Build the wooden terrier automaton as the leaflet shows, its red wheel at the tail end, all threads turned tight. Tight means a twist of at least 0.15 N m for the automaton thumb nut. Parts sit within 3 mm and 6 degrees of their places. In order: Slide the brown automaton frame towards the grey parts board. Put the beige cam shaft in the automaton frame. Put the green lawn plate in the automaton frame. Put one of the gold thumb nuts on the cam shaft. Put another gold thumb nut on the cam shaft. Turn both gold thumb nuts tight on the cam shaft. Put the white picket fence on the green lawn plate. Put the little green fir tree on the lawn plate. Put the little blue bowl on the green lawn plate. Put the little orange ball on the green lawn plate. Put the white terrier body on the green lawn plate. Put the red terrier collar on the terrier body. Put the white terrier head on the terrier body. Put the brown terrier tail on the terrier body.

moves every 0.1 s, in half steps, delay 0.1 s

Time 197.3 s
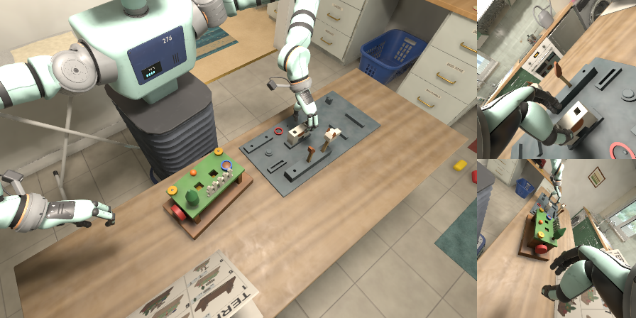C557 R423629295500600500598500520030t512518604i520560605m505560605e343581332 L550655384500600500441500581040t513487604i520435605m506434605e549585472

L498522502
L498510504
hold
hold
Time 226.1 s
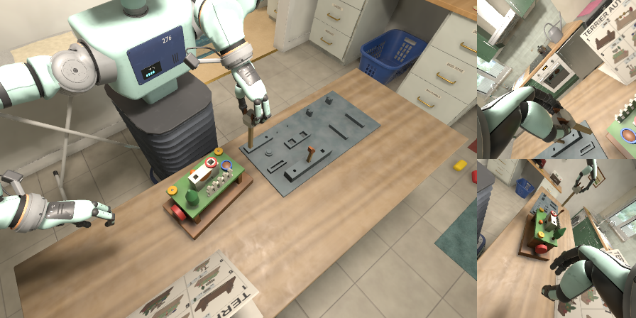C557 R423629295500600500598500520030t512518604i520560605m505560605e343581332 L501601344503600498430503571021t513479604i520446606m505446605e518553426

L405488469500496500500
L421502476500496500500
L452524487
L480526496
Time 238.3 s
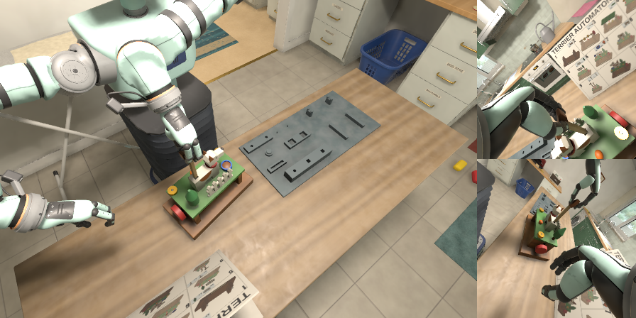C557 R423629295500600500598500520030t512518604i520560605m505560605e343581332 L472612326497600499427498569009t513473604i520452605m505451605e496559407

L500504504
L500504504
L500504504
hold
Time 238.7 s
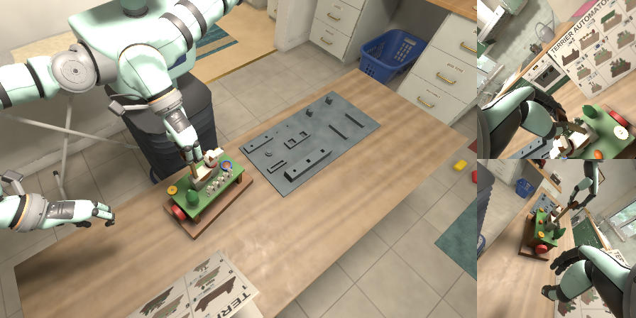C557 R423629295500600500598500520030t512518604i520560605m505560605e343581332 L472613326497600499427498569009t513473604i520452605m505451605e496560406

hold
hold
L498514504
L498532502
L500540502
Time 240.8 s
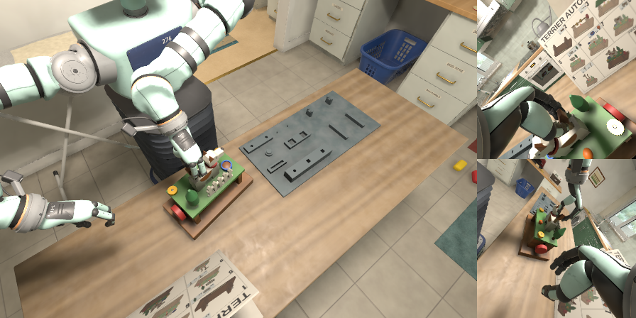C557 R423629295500600500598500520030t512518604i520560605m505560605e343581332 L471625326497600500427498568015t512476604i520449606m506448605e497563405

L483440536t500508500i500489500
L477450551t500504500
L474462559
L472472563
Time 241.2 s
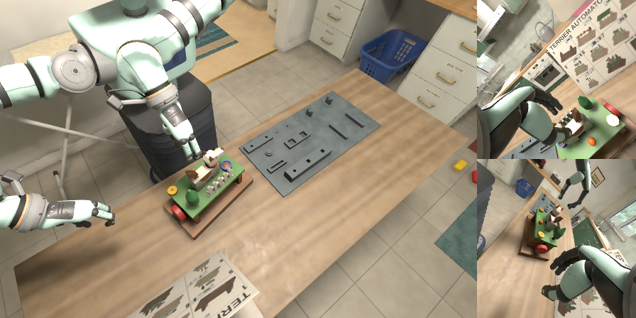C557 R423629295500600500598500520030t512518604i520560605m505560605e343581332 L467613335497600499427498569035t512484604i520437606m506437605e497553411

L473482555
L480490542
L490494523
L497496510
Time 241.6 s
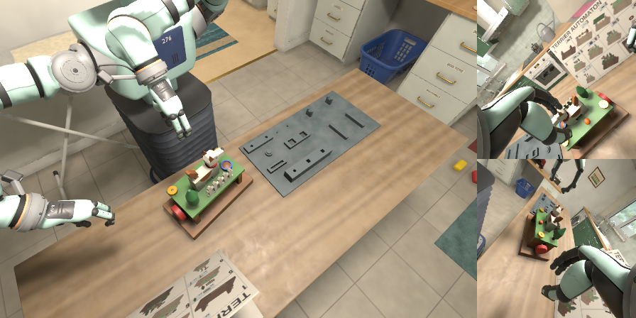C557 R423629295500600500598500520030t512518604i520560605m505560605e343581332 L462610345497600499427498569035t512484604i520437606m506437605e496548416

hold
hold
hold
hold
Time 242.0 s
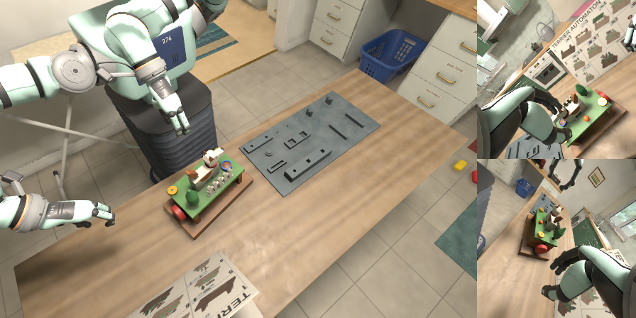C557 R423629295500600500598500520030t512518604i520560605m505560605e343581332 L462610345497600500427498568035t512484604i520437606m506437605e496548416

hold
hold
hold
hold
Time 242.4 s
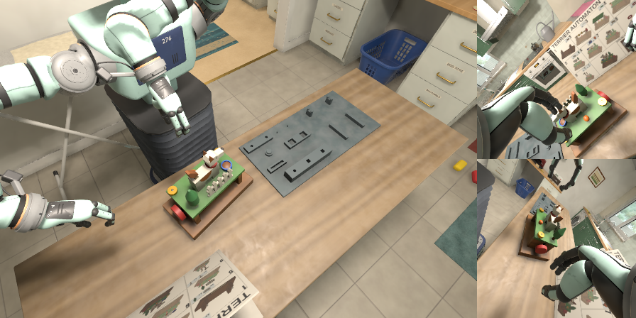C557 R423629295500600500598500520030t512518604i520560605m505560605e343581332 L462610345497600500427498568035t512484604i520437606m506437605e496548416

hold
hold
hold
hold
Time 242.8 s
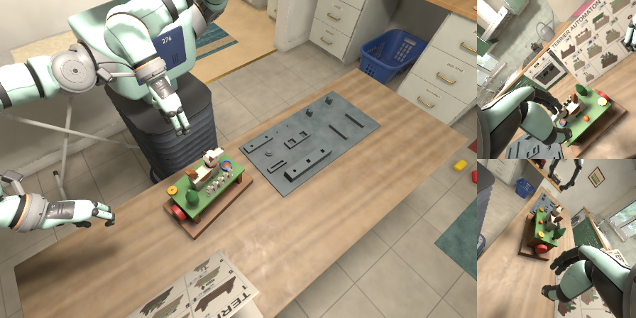C557 R423629295500600500598500520030t512518604i520560605m505560605e343581332 L462610345497600500427498568035t512484604i520437606m506437605e496548416

done
